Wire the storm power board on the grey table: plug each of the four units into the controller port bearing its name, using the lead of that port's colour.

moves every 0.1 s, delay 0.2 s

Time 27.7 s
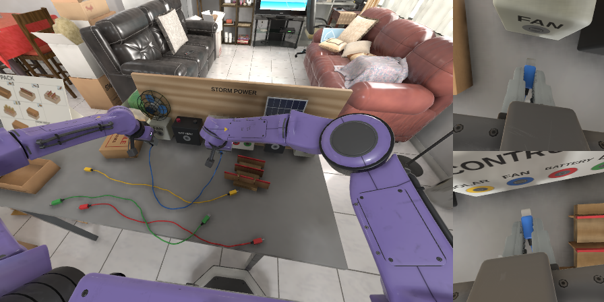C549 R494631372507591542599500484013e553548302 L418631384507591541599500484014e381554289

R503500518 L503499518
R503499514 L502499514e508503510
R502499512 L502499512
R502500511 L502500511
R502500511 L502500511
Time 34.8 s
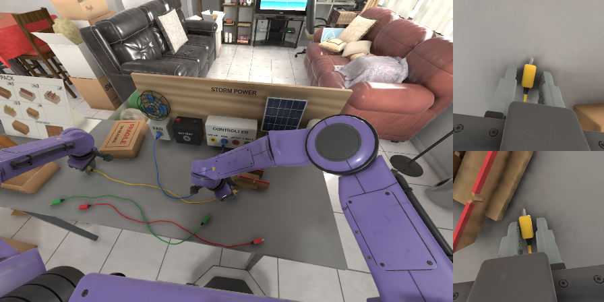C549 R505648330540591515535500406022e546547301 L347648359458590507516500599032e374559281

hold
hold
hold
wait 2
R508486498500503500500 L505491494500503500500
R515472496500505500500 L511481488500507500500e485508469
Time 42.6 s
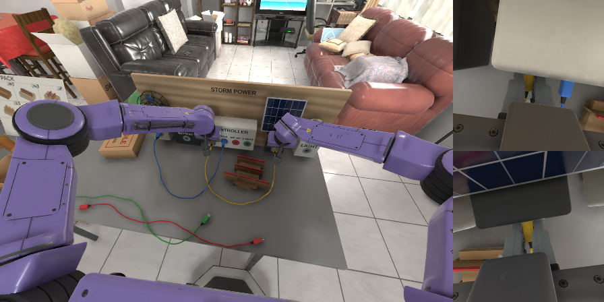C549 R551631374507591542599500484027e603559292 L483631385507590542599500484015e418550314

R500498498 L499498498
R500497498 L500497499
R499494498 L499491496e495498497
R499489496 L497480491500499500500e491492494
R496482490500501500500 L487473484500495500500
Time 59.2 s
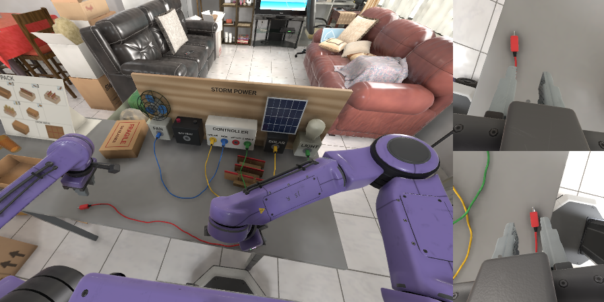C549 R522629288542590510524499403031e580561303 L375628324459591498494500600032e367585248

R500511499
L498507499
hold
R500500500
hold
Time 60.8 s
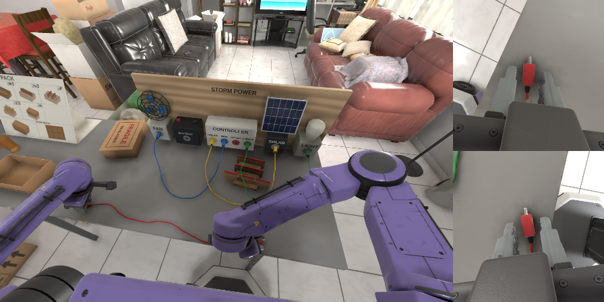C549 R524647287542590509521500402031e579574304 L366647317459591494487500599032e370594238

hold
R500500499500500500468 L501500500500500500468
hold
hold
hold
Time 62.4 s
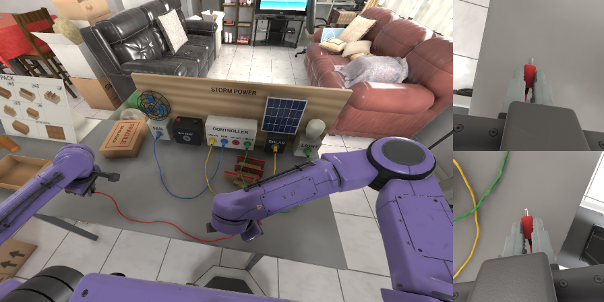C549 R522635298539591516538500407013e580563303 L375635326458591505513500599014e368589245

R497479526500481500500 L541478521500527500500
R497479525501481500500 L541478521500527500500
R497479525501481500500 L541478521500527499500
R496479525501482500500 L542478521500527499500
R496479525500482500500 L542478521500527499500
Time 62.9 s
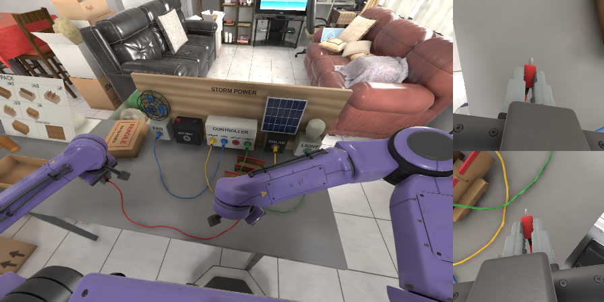C549 R521627307534591525560500420013e583555301 L390626335462591519546501589014e367583252

R495480525500482500500 L542479521501527500500
R494481527500481500500 L542481522500527500500
R492484529500481500500 L542484523500527500500
R489487533500481500500e502497498 L542489525500527499500
R485493537500482500500e498502502 L542496527500527499500
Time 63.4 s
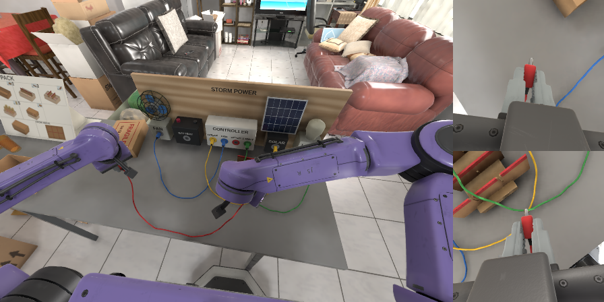C549 R519619317527591532577500436013e585549298 L405618343471591531574501568014e367572261

R482498542501483500500 L542502530501527499500
R478504547501483500500 L543509532501527499500
R476508551501483500500 L544515534501527499500
R477511553500483500500 L545518534500527499500
R480514554500484500500 L547520534500527499500
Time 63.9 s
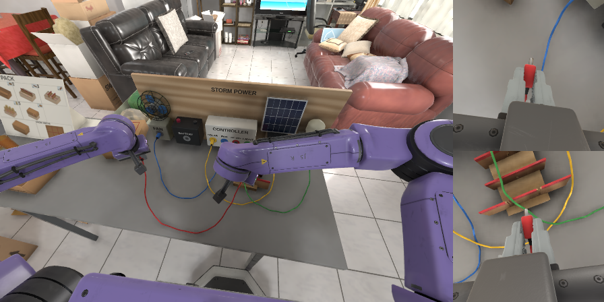C549 R513618332519591538590500456013e584549299 L421618353483591539592500538014e371559272

R487516555500484501500 L549521532500527500500
R493518556501484501500 L551521530501527499500
R498521558501485501500e493525507 L551521531501526499500
R501523559501488501500e491526507 L548520533501524499500
R502523553501492500500e488526507 L537518532500518499500
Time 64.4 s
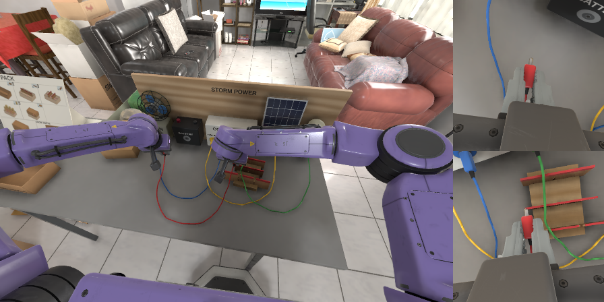C549 R507623352511591540597500475013e578554302 L439625365498591541600501505014e380550287

R501520544 L525514529500512499500
R500514528 L513509520
R500508515
L501501505501501500500
L500500501
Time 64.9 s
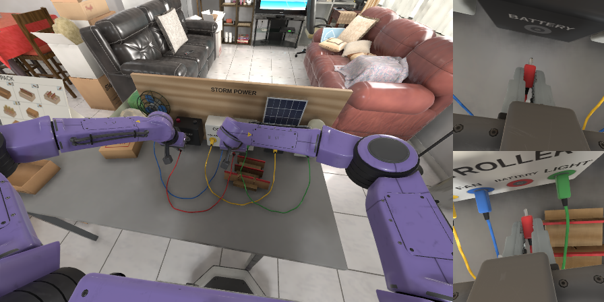C549 R507631369507591542599500484013e574563304 L451631375507591541599500485014e391550298

hold
hold
hold
hold
hold
R500499500499500500500
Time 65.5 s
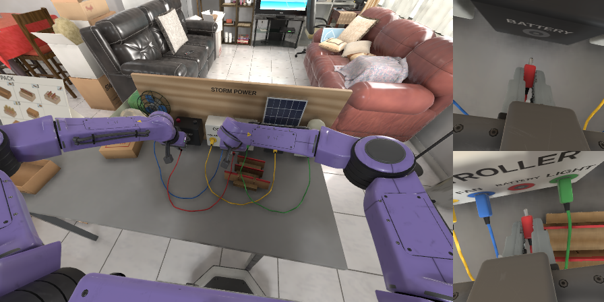C549 R507631370507590542599500484013e574564305 L451631376507591542599500484014e391550299

hold
hold
R500500501 L500500502
R500500504 L501500505
R501500510 L502501511
R502500515 L503501516
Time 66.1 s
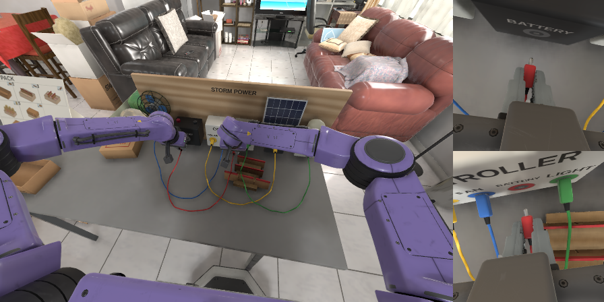C549 R507631371507591541599500484013e573564305 L451631377507591542599500484014e391550299

R503500517 L503501518e509505509
R503500516 L503500517
R503500514 L503500514
R502500512 L502499512
R502500511 L502499511
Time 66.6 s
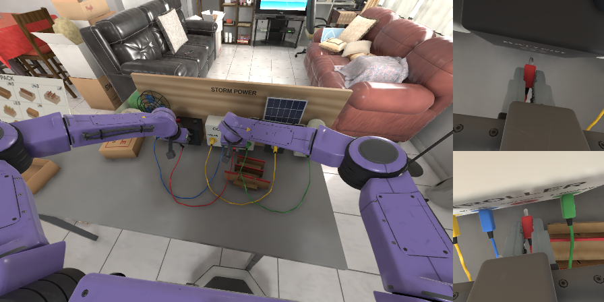C549 R508631376507591541599499484013e571564305 L452632382507591541599500484014e394551302

R502500511 L502499511
R502500512 L502500511
R502500513 L502500513
R503500515 L502501514
R503500516502500500500 L502501516
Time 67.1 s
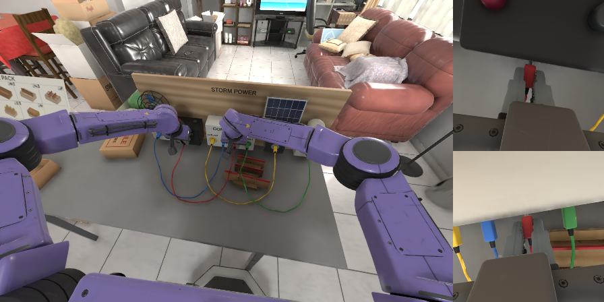C548 R508631380507591540599499484013e569565306 L452631386507591541599500484014e397552305

R503500517 L502501516
R503500519 L502501518
R502500516 L502501514
R501501508 L501501507
R501501504 L500501502
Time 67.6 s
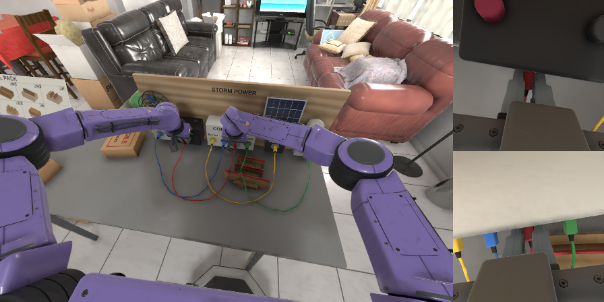C548 R509631383507592540599499484014e567566308 L453631390506591540599500484015e400552308

R500501501 L499501500
L499501499
R501501501
L500501500
hold
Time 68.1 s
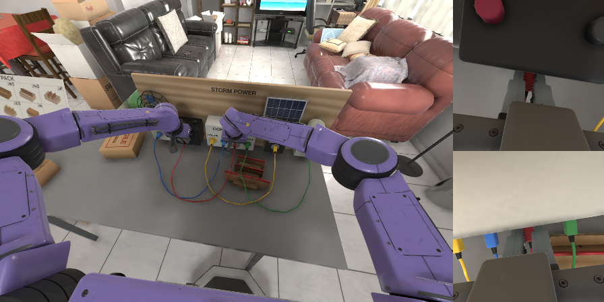C549 R509631381507591541599500484013e568566306 L452631388507591541599500484014e398551305

hold
hold
R501501501500500500518 L500501499499500500518
R501501500
R500500500 L500500499
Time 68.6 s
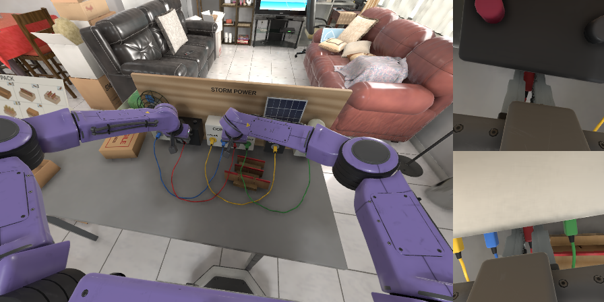C549 R509631381507591541599500484013e569565306 L452631388507591542599500484014e398551305

R501499499 L500499499
L500497499
R500496498 L499495498
R499486493 L498485493e492497493
R499474486 L496474487
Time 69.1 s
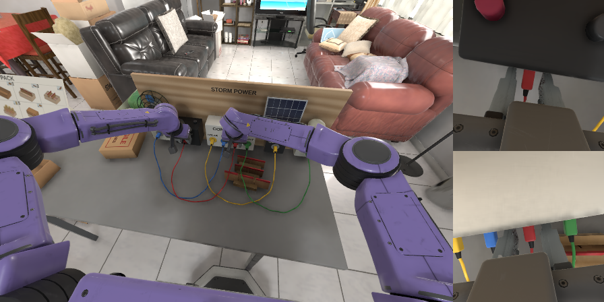C549 R509631380507591541599500484031e569565305 L452631387507591541599500484032e398551305

R502460473 L490460476
R507450461 L482451465
R512447450 L474448456
R515448444 L469449452e457498451
R515455447e536470481 L470455454
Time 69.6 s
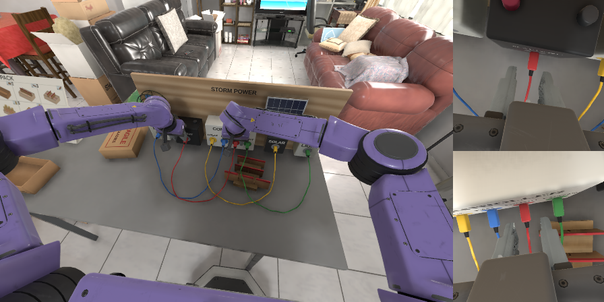C549 R509619373507591542599500484031e573559304 L449619380507591541599500484032e392548299

R514463454e529477483 L473464461
R510476469 L482476473
hold
R503495493
hold
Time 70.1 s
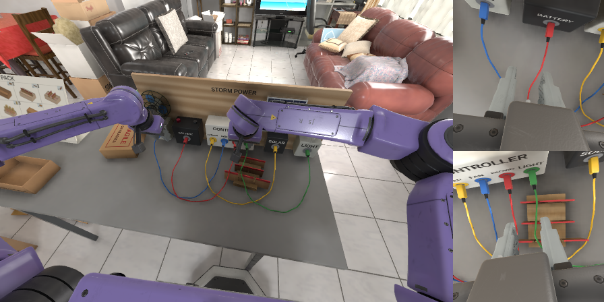C549 R514604356507590542599500484031e586548298 L439604365507591542599500484032e378549283

hold
hold
hold
hold
hold
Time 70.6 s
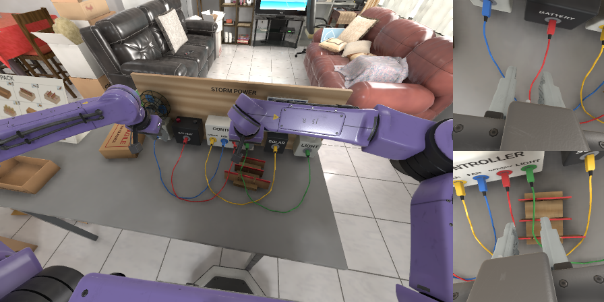C549 R515603355507591541599500484031e587547297 L439604364507591541599500484032e377549281

hold
hold
hold
hold
hold
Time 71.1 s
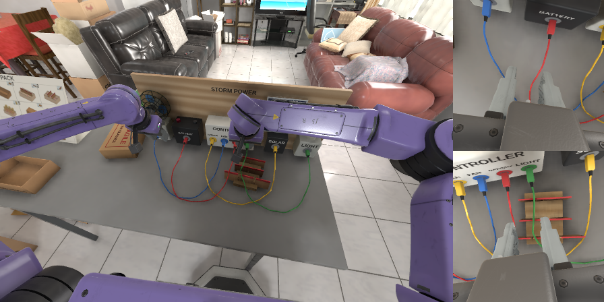C549 R515603355507591541599500484031e587547297 L439604364507591541599500484032e377549281

hold
hold
hold
hold
hold
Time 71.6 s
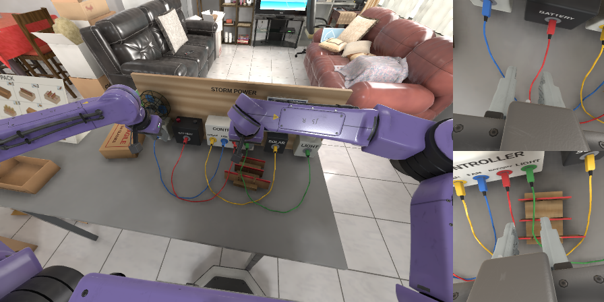C549 R515603355507591541599500484031e587547297 L439604364507591541599500484032e377549281

done
